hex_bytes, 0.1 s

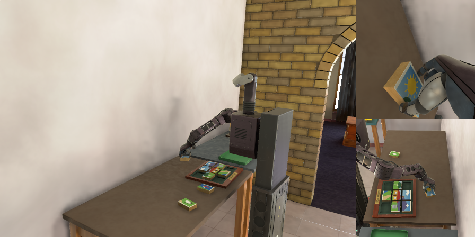R 70 691 1922, 16 95 28, -97 10 23, 37, tips 13 5 104, 13 71 105, 5 38 53, -9 35 48, -18 35 43. Base. Camera 767, 1 21 98, 100 -3 0

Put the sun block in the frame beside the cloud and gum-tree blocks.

800800800800800800BAC80080080080080080080080080080080080080080080073D938791
